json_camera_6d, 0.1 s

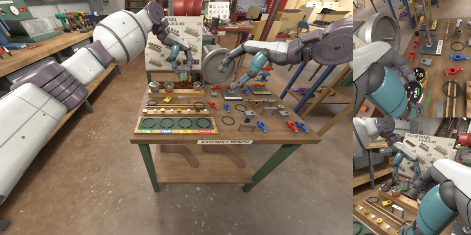R 191 -152 469, -55 53 65, -28 -85 45, 70, tips 22 13 153, 30 103 155, 6 103 155. L 31 -247 664, 12 88 45, -83 34 -45, 50, tips 21 -22 153, 30 -91 155, 6 -92 154. Base. Head 0 43. Camera 448, 0 -73 -68
{"right": {"position": [0.191, -0.152, 0.469], "rotation": [-0.784, -0.069, -0.617, -0.280, -0.848, 0.451], "gripper": 0.070, "thumb": [0.022, 0.013, 0.153], "index": [0.030, 0.103, 0.155], "middle": [0.006, 0.103, 0.155]}, "left": {"position": [0.031, -0.247, 0.664], "rotation": [0.552, 0.323, -0.769, -0.826, 0.339, -0.450], "gripper": 0.050, "thumb": [0.021, -0.022, 0.153], "index": [0.030, -0.091, 0.155], "middle": [0.006, -0.092, 0.154]}, "base": [0.000, 0.000, 0.000], "head": [0.001, 0.750]}

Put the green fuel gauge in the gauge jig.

{"right": {"position": [0.159, -0.169, 0.465], "rotation": [-0.657, -0.178, -0.733, -0.169, -0.912, 0.373], "gripper": 0.070, "thumb": [0.022, 0.012, 0.153], "index": [0.030, 0.103, 0.155], "middle": [0.006, 0.104, 0.154]}, "left": {"position": [0.023, -0.246, 0.639], "rotation": [0.651, 0.098, -0.753, -0.730, 0.355, -0.584], "gripper": 0.035, "thumb": [0.023, -0.044, 0.149], "index": [0.030, -0.077, 0.152], "middle": [0.006, -0.084, 0.152]}, "base": [0.000, 0.000, 0.000], "head": [0.002, 0.751]}
